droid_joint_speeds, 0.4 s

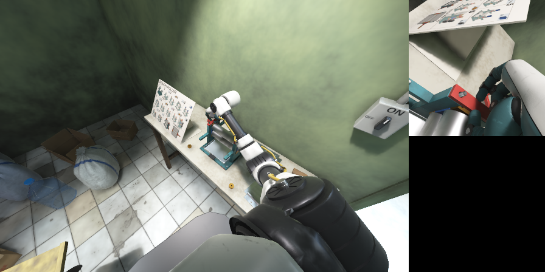R joints 24 34 92 34 -79 -12, 536 -435 182, 0 -13 -99, 98 18 -2, 6, tips 18 32 106, 18 61 108, 6 45 63, -10 43 56, -22 42 51. Torso joints 448. Base. Head -34 47. Camera 58 -50 720, 56 -38 -73, -56 -83 0

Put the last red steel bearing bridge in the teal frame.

[0.00, 0.00, 0.00, 0.00, 0.00, 0.00, 0.91, -0.001, -0.029, 0.011, -0.006, 0.030, 0.013, 0.000, 0.000, 0.000, 0.000, 0.000, 0.000, 0.000, 0.000, 0.000, 0.000, 0.000, 0.000, 0.000, 0.00, 0.00]
